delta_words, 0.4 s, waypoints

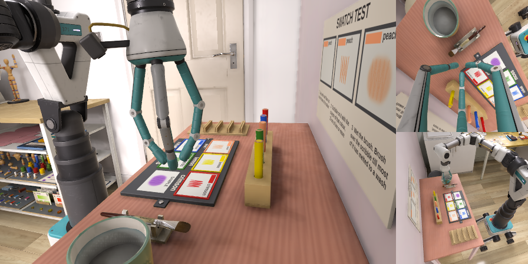R -50 148 338, 3 100 0, -7 0 100, 21, tips 0 -17 200, 14 8 200, -15 8 199. Camera 1024, -2 31 95, 100 7 0

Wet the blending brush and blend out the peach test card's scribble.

R left 54 down 22 near 18 cw 19 close 1t500500500i500500500m500500500
